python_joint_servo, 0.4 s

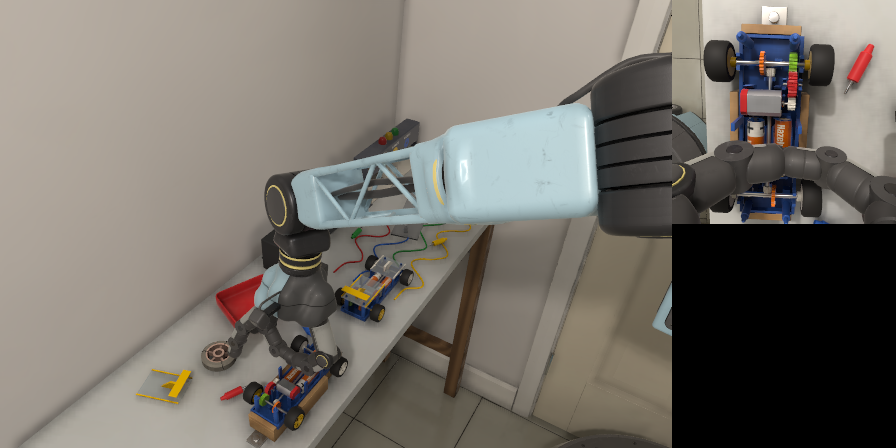R joints -79 70 -60 100 83 63 -23, 571 475 52, -5 16 -99, 99 13 -3, 0, tips 0 -10 156, 30 95 176, 0 6 158, -30 108 171. Torso joints 548. Camera 140 865 730, 54 -61 -58, -74 -67 1
arm.servo_j([-1.385, 1.223, -1.041, 1.749, 1.440, 1.098, -0.394])
arm.gripper.move(0.000)
arm.move_thumb(0.000, -0.010, 0.156)
arm.move_index(0.030, 0.095, 0.176)
arm.move_middle(0.000, 0.006, 0.158)
arm.move_ring(-0.030, 0.108, 0.171)
torso.move(0.548)

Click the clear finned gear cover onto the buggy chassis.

arm.servo_j([-1.401, 1.167, -1.104, 1.864, 1.445, 1.070, -0.435])
arm.gripper.move(0.016)
arm.move_thumb(0.000, -0.021, 0.157)
arm.move_index(0.030, 0.121, 0.160)
arm.move_middle(0.000, 0.018, 0.160)
arm.move_ring(-0.030, 0.125, 0.157)
torso.move(0.547)
